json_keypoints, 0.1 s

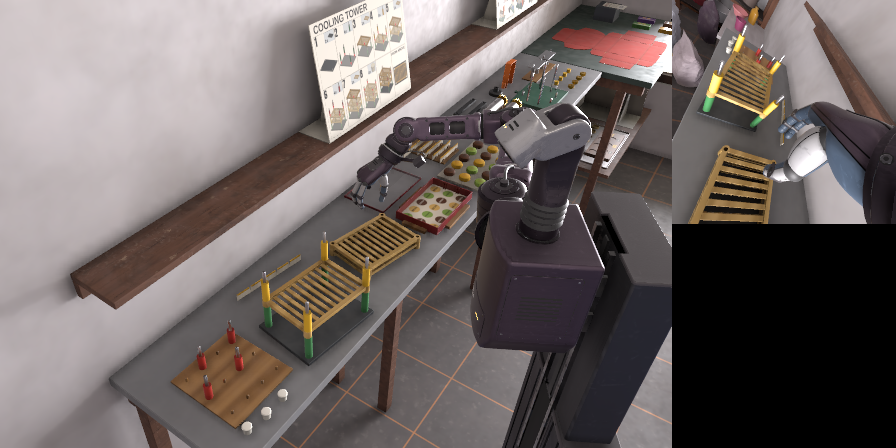R 322 -458 224, 1 1 -100, 87 49 1, 47, tips 12 9 105, 20 69 105, 6 69 105, -8 34 55, -18 33 50. Base. Camera 318 762 1090, 6 -79 -61, -100 -8 1
{"arm": {"points": [321.1, -459.8, 344.3, 292.8, -474.9, 223.9, 351.1, -441.7, 224.7], "thumb": [12.4, 9.3, 104.8], "index": [20.2, 68.9, 105.1], "middle": [5.8, 69.0, 105.4], "ring": [-8.3, 34.2, 54.8], "little": [-18.0, 33.2, 49.6]}, "base": [0.0, 0.0, 0.000]}

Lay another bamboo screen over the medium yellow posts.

{"arm": {"points": [309.3, -500.4, 303.7, 283.0, -519.3, 183.4, 337.2, -480.2, 184.0], "thumb": [12.4, 9.0, 104.7], "index": [20.1, 69.1, 105.1], "middle": [5.7, 69.1, 105.3], "ring": [-8.3, 34.2, 54.9], "little": [-17.4, 33.4, 49.0]}, "base": [0.0, 0.3, 0.000]}
